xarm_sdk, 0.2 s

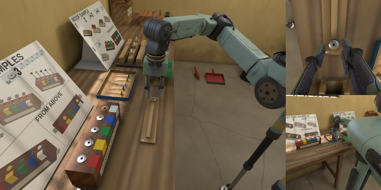R 635 89 56, 0 0 -100, 95 32 0, 33. Base. Camera 438 604 479, 34 -71 -62, -90 -44 1
arm.set_servo_cartesian([635.3, 88.7, 55.6, -180.0, -0.2, 108.9])
arm.set_gripper_position(236)
base.move(0.0, 0.0, 0.0)

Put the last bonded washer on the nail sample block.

arm.set_servo_cartesian([636.1, 89.4, 47.5, -180.0, -0.2, 108.9])
base.move(0.3, -0.2, 0.0)
